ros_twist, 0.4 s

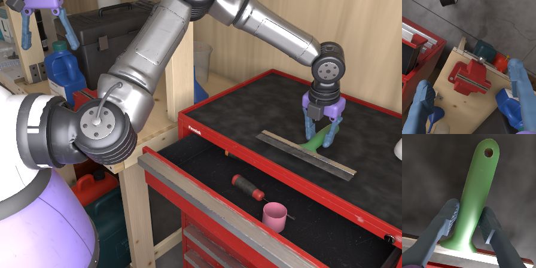R 289 -715 43, 13 -11 -99, -67 -74 0, 28. L 372 -64 248, 0 0 -100, 0 100 0, 100. Camera -499 -430 562, 84 1 -55, 1 -100 0

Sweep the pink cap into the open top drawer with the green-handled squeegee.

right_twist: {linear: {x: 0.005, y: -0.004, z: -0.050}, angular: {x: 0.00, y: 0.00, z: 0.00}}
right_gripper: {position: 0.068}
left_twist: {linear: {x: 0.000, y: 0.000, z: 0.000}, angular: {x: 0.00, y: 0.00, z: 0.00}}
left_gripper: {position: 0.100}
